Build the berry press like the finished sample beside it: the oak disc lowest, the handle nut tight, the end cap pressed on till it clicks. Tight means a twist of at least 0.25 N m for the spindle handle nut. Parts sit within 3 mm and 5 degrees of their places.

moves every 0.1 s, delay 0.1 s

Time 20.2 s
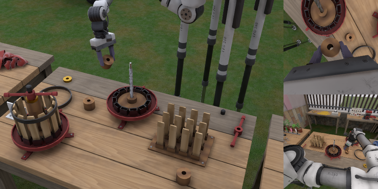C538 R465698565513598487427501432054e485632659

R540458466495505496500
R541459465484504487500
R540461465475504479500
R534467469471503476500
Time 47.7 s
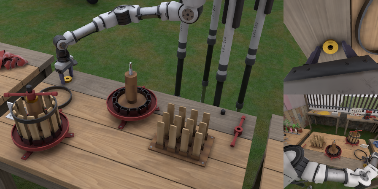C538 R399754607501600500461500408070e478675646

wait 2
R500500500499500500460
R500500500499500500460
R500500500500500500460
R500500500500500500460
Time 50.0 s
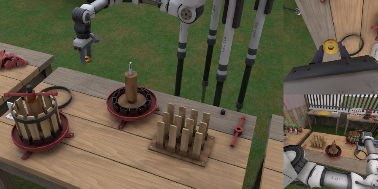C538 R437704581500600500461500408045e482648659

R546456466
R546457466
R548460465
R550465464
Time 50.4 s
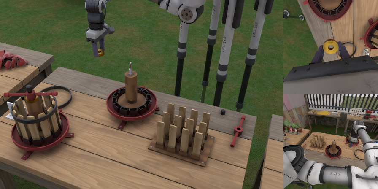C538 R456687568500600500461500408045e481638654

R552474461
R554485460500499499500
R553497461
R547505466500500500500
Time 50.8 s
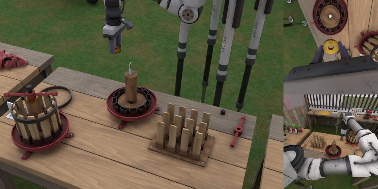C538 R477676552500600501461501408045e480630641

R531513478
R515516490
R503512497
hold
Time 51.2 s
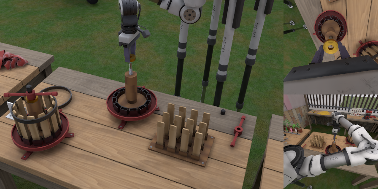C538 R491680543500600501461501408045e478629631

R500500500
hold
hold
hold
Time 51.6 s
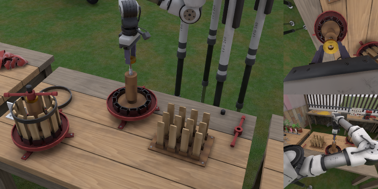C538 R491682543500600501461501408045e478630631

R500505500
R500510500
R500515500
R499517500
R499519500
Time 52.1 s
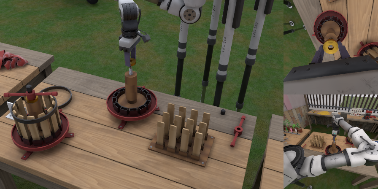C538 R491685543500600501461501408045e477631631

R500519501
R501520500
R500520500
R500517500
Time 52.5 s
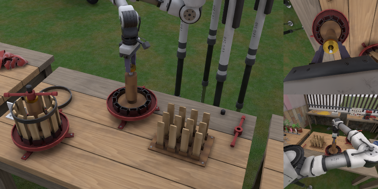C538 R491693543500600501461501408045e476635632

R500512500
R500506500
hold
hold
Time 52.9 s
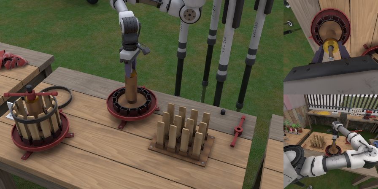C538 R491699542500600500461500408045e476638631

R500501500500499500511
hold
hold
hold
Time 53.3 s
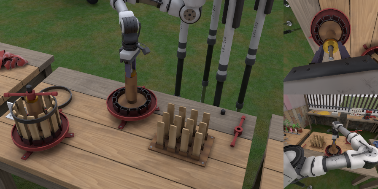C538 R491699543500600500462500408046e475638632

hold
hold
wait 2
R500491500
R501482500500501500500
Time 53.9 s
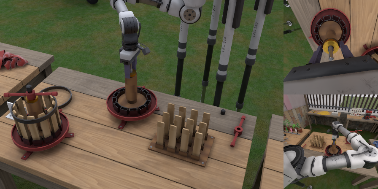C538 R491699543500600500462500408056e475638631

R503473498500508500500
R507472494500516500500
R514484488500529500500
R520501485500541500500
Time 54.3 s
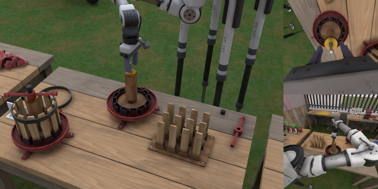C538 R492690542500600500452500412056e477632630

R523510483501547500500e499498477
R523512483500548500500e498504476
R523512482500549500500e500500476
R523512483500549500500e502495476
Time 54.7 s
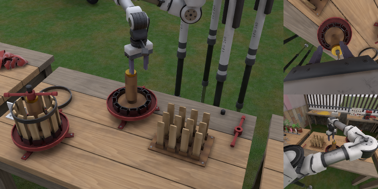C538 R501692535500600501410500456056e477630621

R523511483500549500500e500504475
R523511483500548500500e500505475
R523512482500548500500
R522511482500548500500e506494474
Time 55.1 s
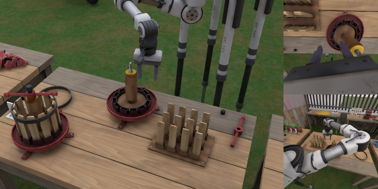C538 R510697528500600501403500524056e478630611

R523511483499549500500e503507475
R523511483499549500500e503508475
R523512483500548500500e506501474
R523512483500548500500
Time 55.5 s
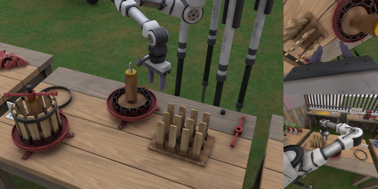C538 R520701521500600501440499580056e479631600

R523511483500549500500
R522511483500548500500e507508474
R520514484500543500500e504515476
R517519487500536500500e504514479
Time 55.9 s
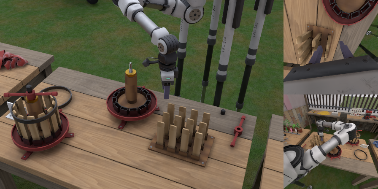C538 R529706514500600501504499600056e483630589

R510524492500523500500e504509485
R505527497499510500500
R501526499
R500521500500501500500
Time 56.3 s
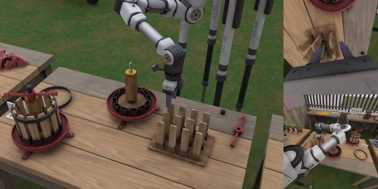C538 R534715510500600501539499592056e485635582

R500511500
R500504500
hold
hold
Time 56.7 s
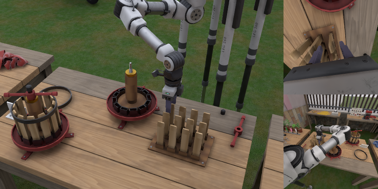C538 R534721510500600501540499592056e484638581

hold
R500499500500499500460
R500499500500499500460
R500500500500500500460
R500500500500500500460
R500500500500500500463
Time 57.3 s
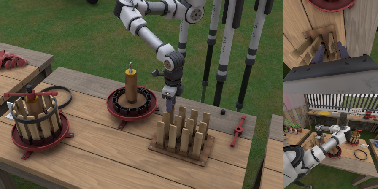C538 R534721510500600501539499592037e484638581

hold
hold
hold
R500496500
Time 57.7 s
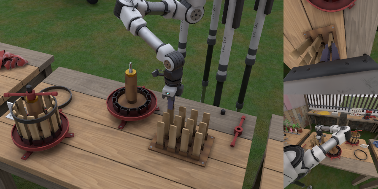C538 R534721510500600501539499592008e484638581

R500489500
R500481500
R500474500
R498467501
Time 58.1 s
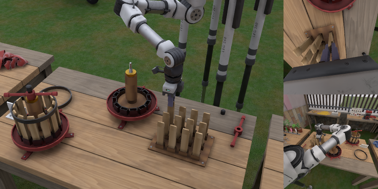C538 R534716510500600501539499592008e485636582

R494462502500499500500
R481466506500493500500
R461478512500485500500
R445488517500479500500
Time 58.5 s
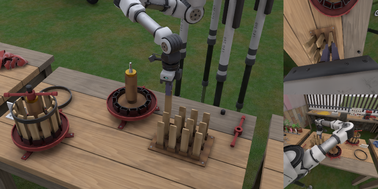C538 R529702512500600501533499594008e484629587

R439492519500476500500
R438492520500475500500e486512540
R438492520500475500500
R438492519500476500500
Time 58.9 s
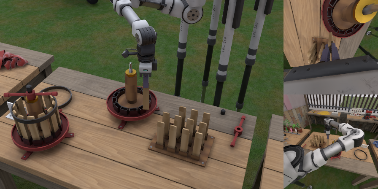C538 R504698519501600501500499600008e478632603

R439492519500476501500
R442492524500475501500
R448492533500474501500
R465494544500477500500
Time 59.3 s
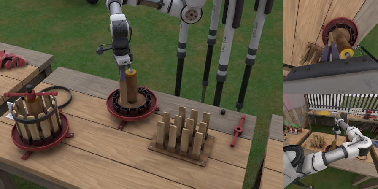C538 R479695528501600501465500594008e476635617

R489496554500481500500
R508501557500486500500
R516506554501490500500
R514511540501493500500
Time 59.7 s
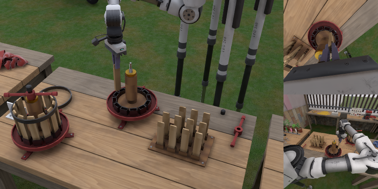C538 R475694550500600500443500582008e477636638

R508516521
R504514507
R502508501
hold
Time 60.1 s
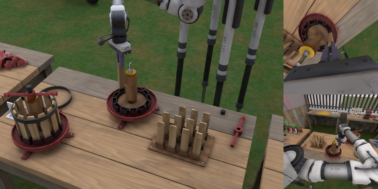C538 R478699558500600501440499580008e479638648

hold
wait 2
R500503500
R500507500
R500511500
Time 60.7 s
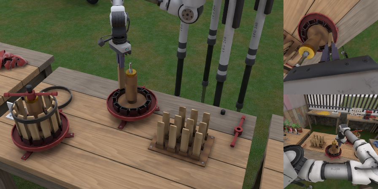C538 R479700558500600501440499580008e479639648

R500512500e498510501
R500515500
R500517500
R500517500
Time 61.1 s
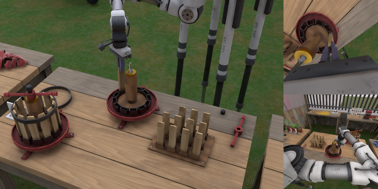C538 R479706558500600501440499580008e478642648

R500514500
hold
R500502500
R501500500
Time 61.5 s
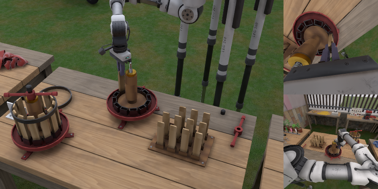C538 R478710558500600501440499580008e478645648

hold
R500500500500500500520
hold
hold
hold
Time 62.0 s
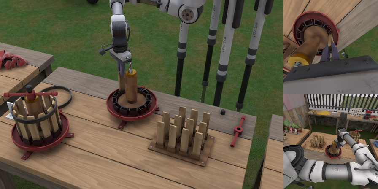C538 R479710558500600501440499580008e478645648

hold
hold
hold
hold
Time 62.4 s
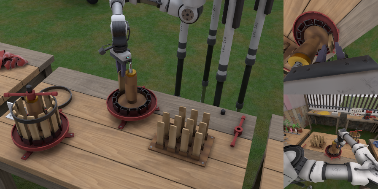C538 R479710558500600501440499580028e478645648

hold
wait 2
R500493500
R502484500
R512475503500502500500
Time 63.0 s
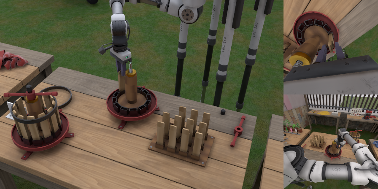C538 R479708558500600501440499580028e478644648

R526472507500504500500
R544481511500507500500
R556493510500510500500
R560502497500515500500
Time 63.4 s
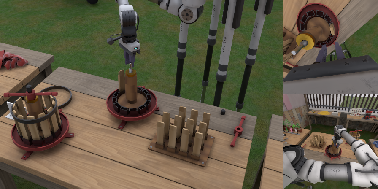C538 R492700562500600501446499584028e480638650

R555505479500519499500
R542507458500522499500
R529508444500523499500e490494428
R521508438500523499500e495497425
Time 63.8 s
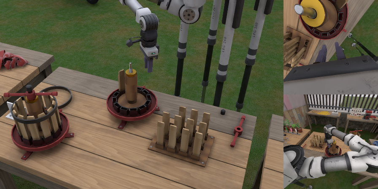C538 R511702551500600501471499596028e478632637

R519508437500523500500e500500428
R518507436500523500500
R518507436499523500500
R518508436499523500500
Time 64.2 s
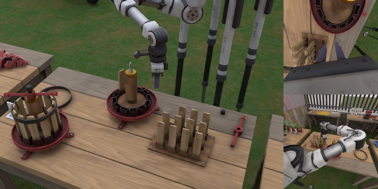C538 R520705525500600502503498600028e478632607

R518509437499523500500
R516512444499521500500
R512517454499517500500
R506523472499510500500
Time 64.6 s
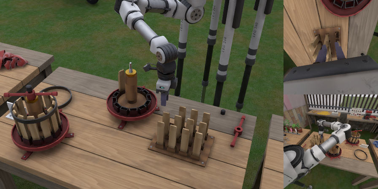C538 R527709501500600501533499594028e485634582

R502527488
R499525497500501500500
R499520500
R500511500
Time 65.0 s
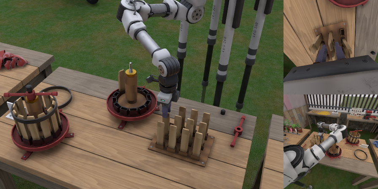C538 R528719496501600501539499592028e488640574

hold
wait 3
R500500500500500500472
hold
hold
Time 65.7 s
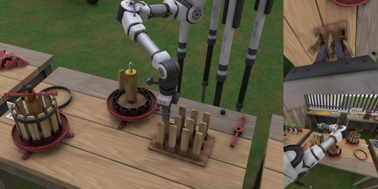C538 R528721496500600501539499592028e488641574

hold
hold
hold
R500496500
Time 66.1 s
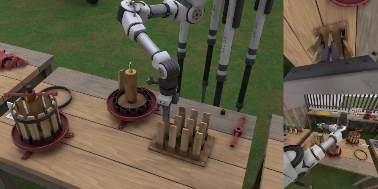C538 R528721496500600501539499592008e488641574

R500488500
R500479500
R500472500
R497466501500498500500
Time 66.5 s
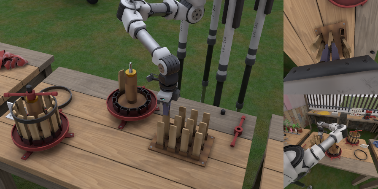C538 R528715496500600501539499592008e488639574

R492462503500496500500
R479467508500488500500e493491518
R460479516500477500500
R444490522500469500500
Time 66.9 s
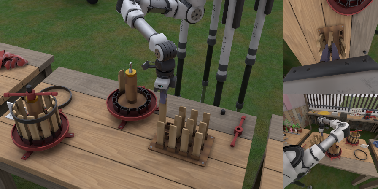C538 R522701498500600501527499596008e487633579

R438492525500465500500
R438492525500464500500
R438492526500464500500
R438492525500464501500
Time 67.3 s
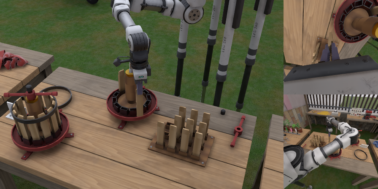C538 R497698508501600501479500598008e480635594

R438492525500464501500
R442492529500463500500
R447493536500463500500
R464494546500466501500
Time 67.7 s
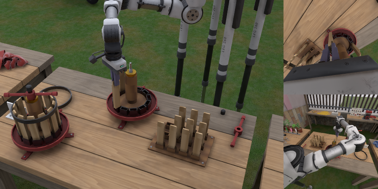C538 R473695519501600501433500575008e476638607

R489496556500472501500
R509500560500479500500
R518505556500484500500
R516511541501489499500
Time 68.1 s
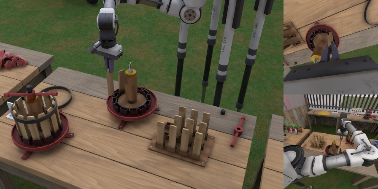C538 R469694542500600500411500546008e475638629

R510516522
R504515507501498499500
hold
R501502500
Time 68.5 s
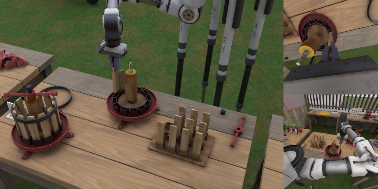C538 R472699550501600501408500538008e476641640

hold
hold
hold
R500503500e499504500
R500507500500501501500e499506501
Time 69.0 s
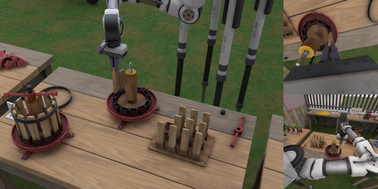C538 R472699550500600501408500539008e476641640

R500511500
R500513500
R500515500
R500516500
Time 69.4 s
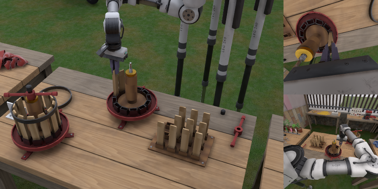C538 R472704551500600501408499539008e476643640

R500516500
R500514500
R500508500
R501503500
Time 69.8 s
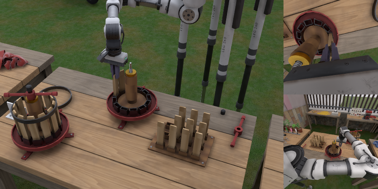C538 R472710551500600501408499539008e475646640

hold
R500500500
R499500500500500500520
hold
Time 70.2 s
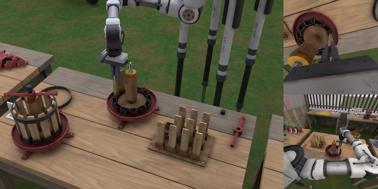C538 R472710551500600501408499539008e475647640

R500500500
hold
hold
hold
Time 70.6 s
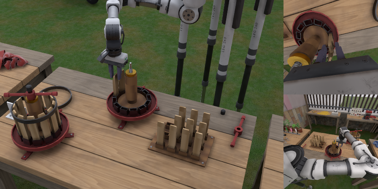C538 R472710551500600501408499539028e475647640

hold
hold
hold
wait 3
R500492500
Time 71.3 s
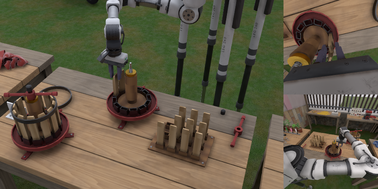C538 R472710551500600501408499539028e475647640

R500483498
R498470490500502500500
R497462478500505500500
R495463461500509500500
